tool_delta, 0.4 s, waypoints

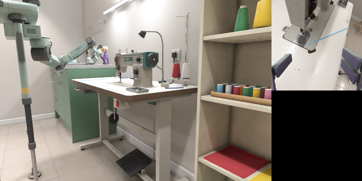R -297 -7 1585, 43 76 -49, -56 -21 -81, 110. Base. Camera 923, 0 15 99, 100 1 0

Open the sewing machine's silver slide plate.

R498449556464498519500 B500500500
